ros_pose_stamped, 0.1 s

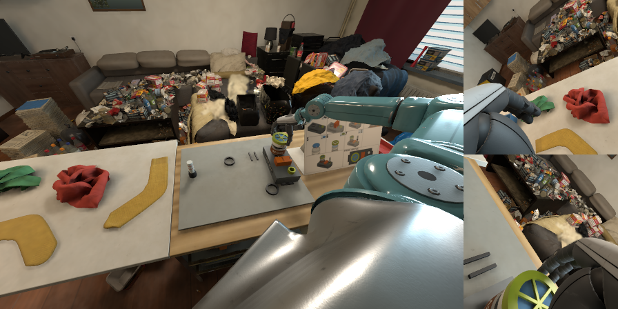R 372 -592 152, 0 0 -100, 99 -16 0, 76, tips 15 1 124, 22 92 125, 4 93 125. L 450 249 526, 0 0 -100, -100 0 0, 96, tips 15 12 123, 21 -106 124, 4 -106 125. Head -42 45. Camera 105 -54 594, 53 -47 -70, -67 -75 0
right_pose: {position: {x: 0.3722, y: -0.5923, z: 0.1525}, orientation: {x: 0.762, y: 0.648, z: -0.002, w: 0.000}}
right_gripper: {position: 0.0762}
right_thumb: {thumb_x: 0.0155, thumb_y: 0.0012, thumb_z: 0.1244}
right_index: {index_x: 0.0219, index_y: 0.0919, index_z: 0.1255}
right_middle: {middle_x: 0.0036, middle_y: 0.0931, middle_z: 0.1251}
left_pose: {position: {x: 0.4495, y: 0.2493, z: 0.5264}, orientation: {x: 0.707, y: -0.707, z: -0.001, w: 0.001}}
left_gripper: {position: 0.0960}
left_thumb: {thumb_x: 0.0152, thumb_y: 0.0120, thumb_z: 0.1231}
left_index: {index_x: 0.0212, index_y: -0.1057, index_z: 0.1242}
left_middle: {middle_x: 0.0041, middle_y: -0.1062, middle_z: 0.1253}
head: {pan: -0.728, tilt: 0.777}

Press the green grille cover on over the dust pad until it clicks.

right_pose: {position: {x: 0.3721, y: -0.5922, z: 0.1535}, orientation: {x: 0.761, y: 0.648, z: -0.003, w: -0.001}}
right_gripper: {position: 0.0839}
right_thumb: {thumb_x: 0.0155, thumb_y: -0.0048, thumb_z: 0.1244}
right_index: {index_x: 0.0218, index_y: 0.0969, index_z: 0.1255}
right_middle: {middle_x: 0.0036, middle_y: 0.0981, middle_z: 0.1251}
left_pose: {position: {x: 0.4495, y: 0.2493, z: 0.5262}, orientation: {x: 0.708, y: -0.707, z: -0.001, w: 0.001}}
head: {pan: -0.727, tilt: 0.777}
